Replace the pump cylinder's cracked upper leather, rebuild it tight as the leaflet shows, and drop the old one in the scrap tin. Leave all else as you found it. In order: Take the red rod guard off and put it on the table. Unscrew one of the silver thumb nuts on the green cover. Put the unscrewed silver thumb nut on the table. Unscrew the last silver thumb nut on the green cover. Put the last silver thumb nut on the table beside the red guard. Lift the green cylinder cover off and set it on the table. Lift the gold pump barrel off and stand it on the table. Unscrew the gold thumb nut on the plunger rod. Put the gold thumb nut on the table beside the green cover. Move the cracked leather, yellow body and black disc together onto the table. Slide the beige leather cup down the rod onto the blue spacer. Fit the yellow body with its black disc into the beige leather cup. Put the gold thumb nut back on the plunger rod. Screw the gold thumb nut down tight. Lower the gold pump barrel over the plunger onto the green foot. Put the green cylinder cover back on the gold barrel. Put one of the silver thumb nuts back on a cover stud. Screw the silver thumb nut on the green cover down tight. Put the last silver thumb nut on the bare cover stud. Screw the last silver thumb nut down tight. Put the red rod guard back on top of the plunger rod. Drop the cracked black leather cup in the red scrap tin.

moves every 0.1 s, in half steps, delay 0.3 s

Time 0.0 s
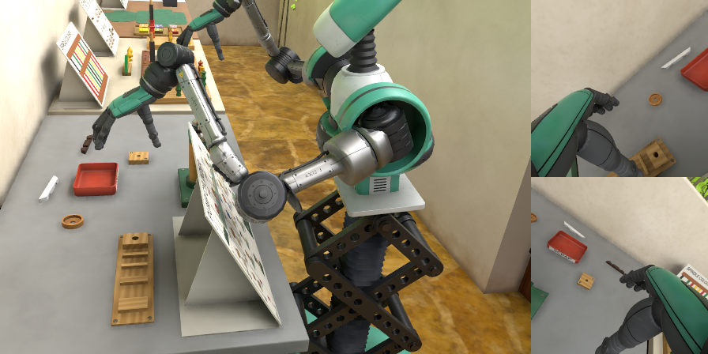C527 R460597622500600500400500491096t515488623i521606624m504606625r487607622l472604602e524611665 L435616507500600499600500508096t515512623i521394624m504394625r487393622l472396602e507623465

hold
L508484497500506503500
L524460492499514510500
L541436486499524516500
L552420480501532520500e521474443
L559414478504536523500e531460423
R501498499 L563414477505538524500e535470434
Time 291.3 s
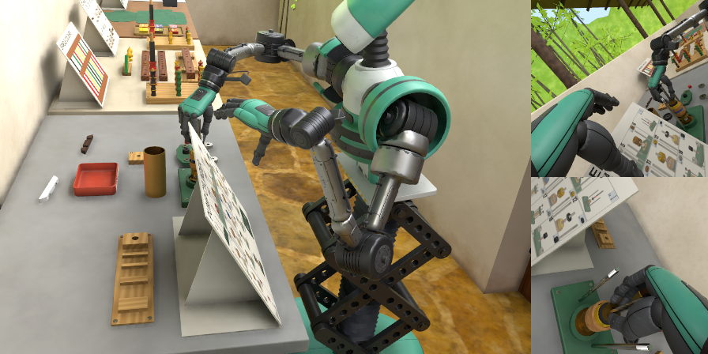C527 R466640568500600499428499431013t515533624i523561625m506561624r490540566l478539559e510597666 L497605496460580546553560440096t515512623i521394624m504394625r487393622l472396602e564654468

R503498500501542499500
R501494501501488499500m501501502
R501496501501436499500
R503498503500404500500
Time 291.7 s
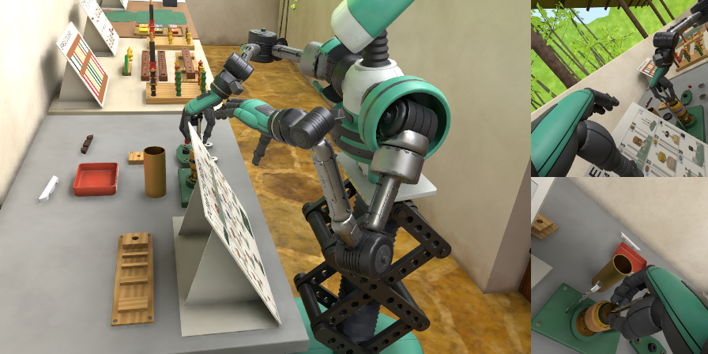C527 R466640568499600499401499488014t515532624i523561625m506561625r490540566l478539559e504595657 L496605496460580546553560440096t515512623i521394624m504394625r487393622l472396602e564654468

R501498501499396501500m499500499
R500498500497398500500m499500499e525504529
R499498499497400500500
R497496500497400500500
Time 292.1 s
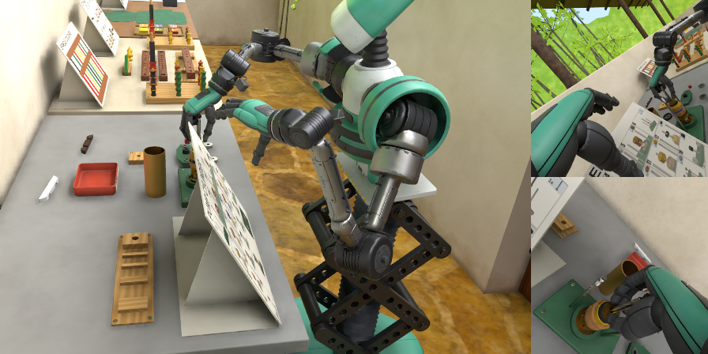C527 R466640569501600500418501442015t515532624i523561625m507562627r490540566l478539559e510597666 L496604496460580546553560440096t515512623i521394624m504394625r487393622l472396602e564654468

R499498501497400500500
R500500500497408500500
R500508497497444500500
R500516497499490499500
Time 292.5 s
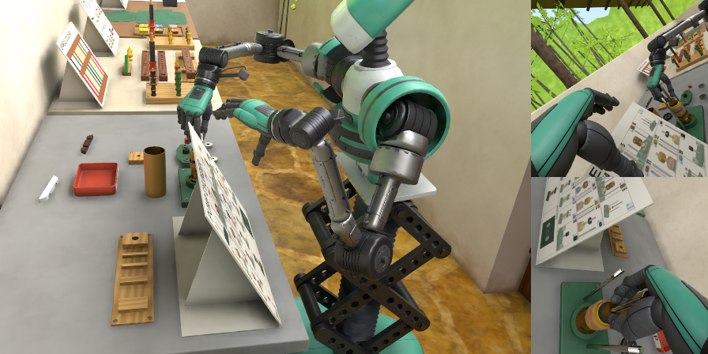C527 R466639569500600501479501402015t515532624i523561625m506562626r490540566l478539559e509599665 L496605496460580546553560440096t515512623i521394624m504394625r487393622l472396602e563654468

R501512501501544499500e518490522
R502510504503584500500t500501500e531480537
R502510504501598499500e528482532
R500510503500600497500e516486518
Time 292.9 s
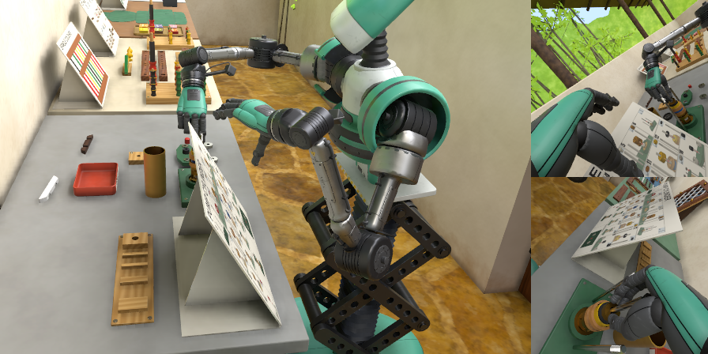C527 R466641568500600499506499400014t515531624i523561625m506560624r490540566l478539559e508600663 L496605496460580546553560440096t515512623i521394624m504394625r487393622l472396602e564654468

R501512501501600499500
R501512501501600499500m501501502
R501512501501602499500
R501512501501606499500e456492448
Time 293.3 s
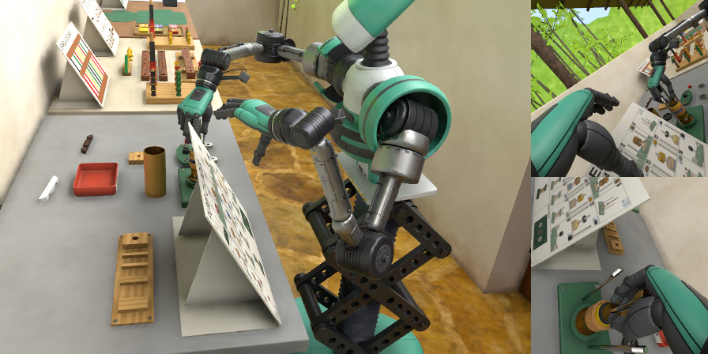C527 R466641568500600500440500420014t515532624i523561625m506561624r490540566l478539559e511597667 L496605496460580546553560440096t515512623i521394624m504394625r487393622l472396602e564654468

R501506501501580499500
R503496500501538499500t501500500
R503494500501482499500m500501502
R501496501500430500500
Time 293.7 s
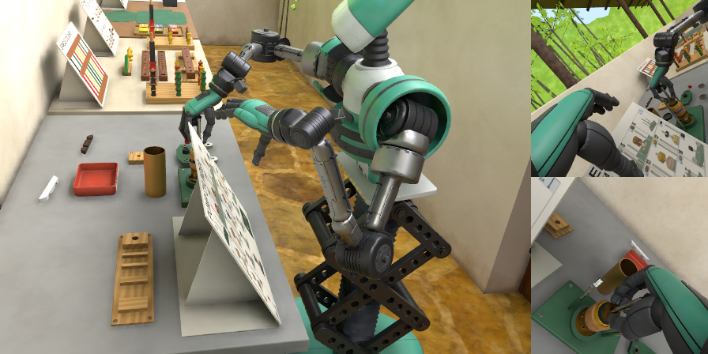C527 R466640569500600499402499481014t515532624i523561625m507561624r490540566l478539559e504595658 L496605496460580546553560440096t515512623i521394624m504394625r487393622l472396602e564654468

R501496501499404499500
R501498501497398500500t499500500m499500500e537504543
R500498500496398502500m499499499
R497498500496400502500
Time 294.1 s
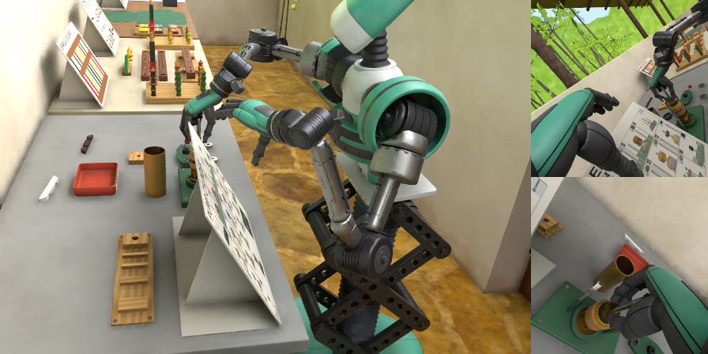C527 R466640569501600501410501457014t516532624i523561625m507562626r490540566l478539559e509596664 L496605496460580546553560440096t515512623i521394624m504394625r487393622l472396602e564654468

R497498500497402500500
R499498499497400500500
R501500499497410500500
R500508500497448500500
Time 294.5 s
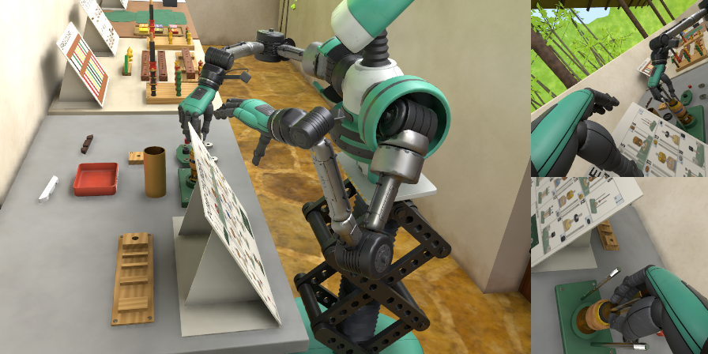C527 R466640569500600501463501407014t515532624i523561625m506561626r490540566l478539559e510598666 L496605496460580546553560440096t515512623i521394624m504394625r487393622l472396602e564654468

R500514500500496500500
R501512501501548499500e518488522
R500510503501586499500e529478536
R500510503501598499500t501500500m501502501
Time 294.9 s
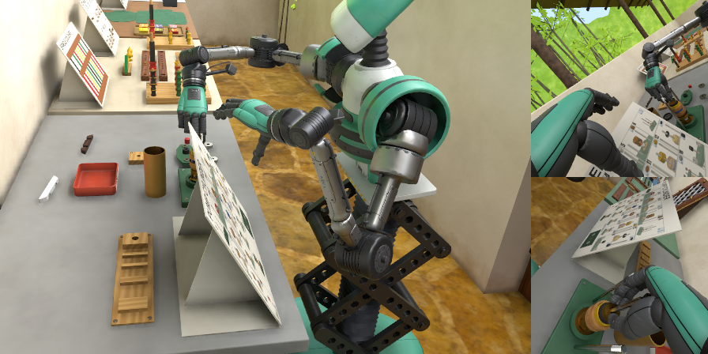C527 R466641568500600499512499401013t515532624i523561625m506561625r490540566l478539559e507601662 L496605496460580546553560440096t515512623i521394624m504394625r487393622l472396602e564654468

R500510503501596499500
R501512501501596499500m501502502e500500500
R501512501501598499500e484510482
R501510501501602499500
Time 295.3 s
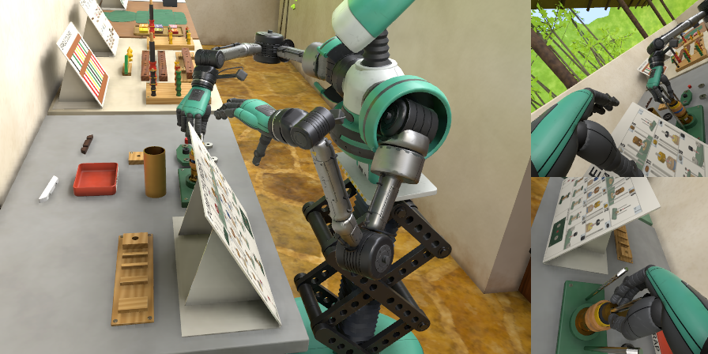C527 R466641568500600500455500411013t515533624i523561625m506561624r490540566l478539559e511597668 L497605496460580546553560440096t515512623i521394624m504394625r487393622l472396602e564654468

R501512501501606499500m500502503
R503504500500582500500
R503496500501538499500
R503494500501482499500m500503502
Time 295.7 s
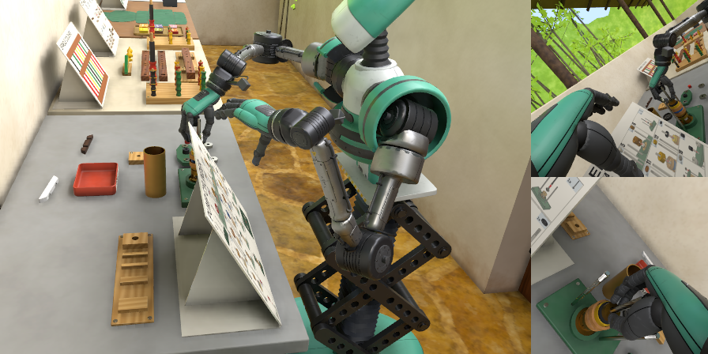C527 R466641569500600499407500464013t515533624i523561625m507561624r490540566l478539559e506598661 L496605496460580546553560440096t515512623i521394624m504394625r487393622l472396602e564654468

R501496501500430500500e533498544
R501498501499404501500
R500498500497398500500m499500500
R499498499497398500500
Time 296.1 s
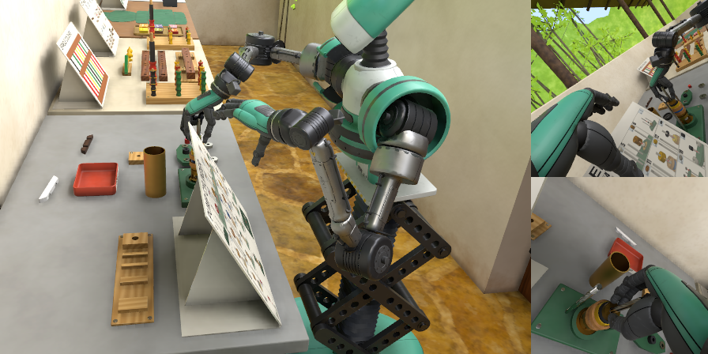C527 R466640568501600500403501475014t515532624i523561625m507563627r490540566l478539559e506598662 L496605496460580546553560440096t515512623i521394624m504394625r487393622l472396602e563654468

R499498499496400502500m500499499
R499498501496400502500e493508490
R499496501497398500500m500499499
R499496499497410500500
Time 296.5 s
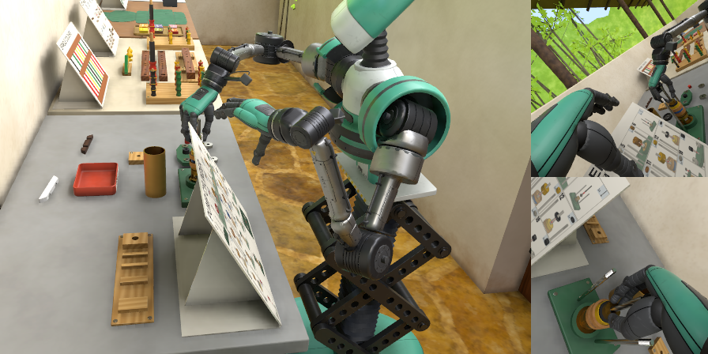C527 R466640569501600501447501415015t515532624i523561625m506563627r490540566l478539559e511600667 L496605496460580546553560440096t515512623i521394624m504394625r487393622l472396602e563654468

R500498497497450500500
hold
R503500500500498500500
hold
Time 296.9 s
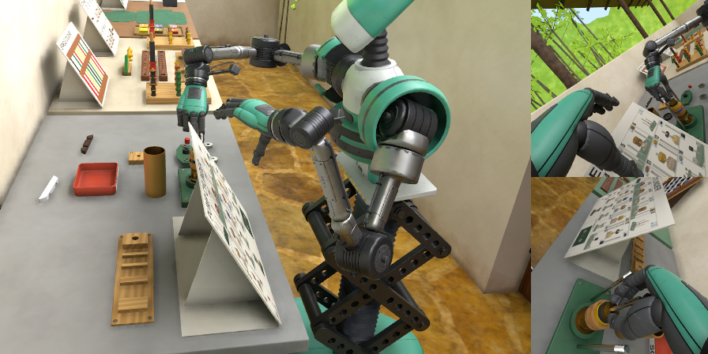C527 R466640569500600500511499401014t515532624i523561625m506562625r490540566l478539559e506602661 L496605496460580546553560440096t515512623i521394624m504394625r487393622l472396602e564654468

R500500500
R500504500
R500512500
R500516500500516500500
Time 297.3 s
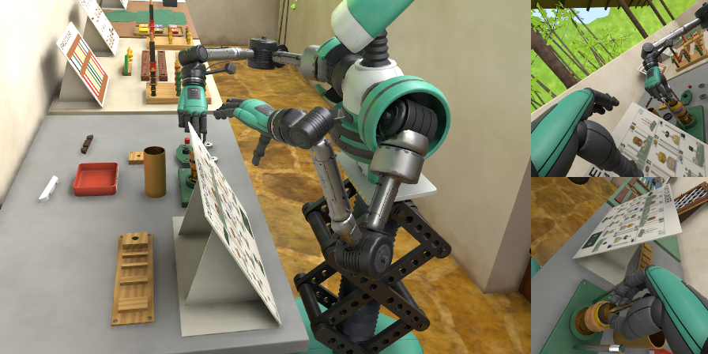C527 R466640569500600499514499401014t515532624i523561625m506562625r490540566l478539559e506602661 L496605496460580546553560440096t515512623i521394624m504394625r487393622l472396602e564654468

R500512500503556500500
R500510503503588500500m501501501e529480536
R500510503501598499500
R500512503500598497500
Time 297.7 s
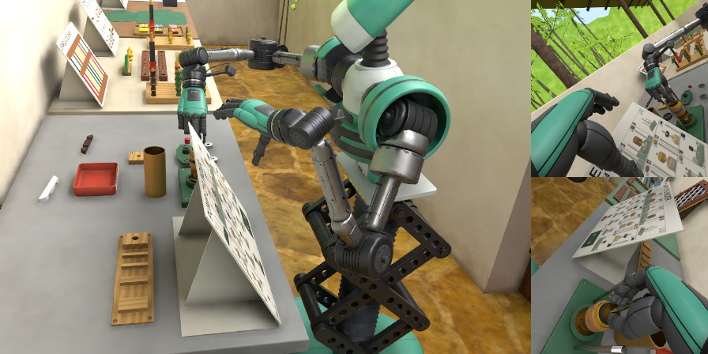C527 R466641568500600499503499400014t515532624i523561625m506561624r490540566l478539559e508602664 L496605496460580546553560440096t515512623i521394624m504394625r487393622l472396602e564654468

R500512503501600499500m500501502
R503512503501604499500
R503512503501606499500e465494459
R501510501501602499500e454492441
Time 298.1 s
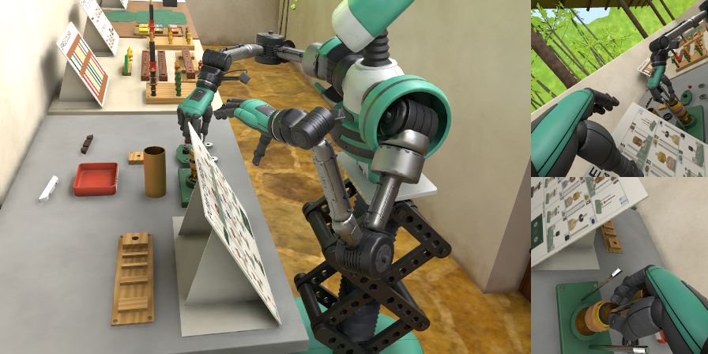C527 R466641568500600500437500422014t515532624i523561625m507561624r490540566l478539559e511598667 L496605496460580546553560440096t515512623i521394624m504394625r487393622l472396602e564654468

R503504500501568499500t499500500m500501502
R503496500501522499500m500501503
R503494503501466499500
R501496501501420499500
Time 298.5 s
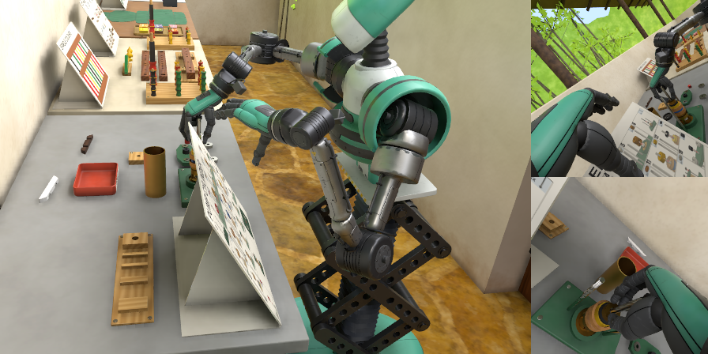C527 R466641568499600499401499484014t515532624i523561625m506561625r490540566l478539559e504597658 L496605496460580546553560440096t515512623i521394624m504394625r487393622l472396602e564654468

R501498501500400500500t501500500
R500500500497396500500m500500499e534502540
R500500500497398500500
R499498499497400500500
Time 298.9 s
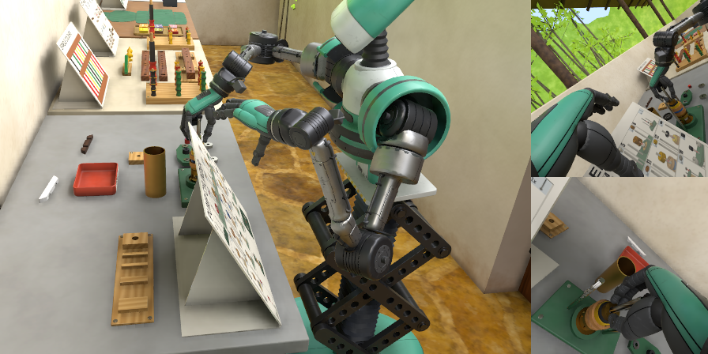C527 R466640569501600501412501452014t514532624i523561625m506562627r490540566l478539559e509598665 L496605496460580546553560440096t515512623i521394624m504394625r487393622l472396602e564654468

R497496500497398500500
R500496500497396500500m500500499
R500504500497422500500
R500512497497464500500
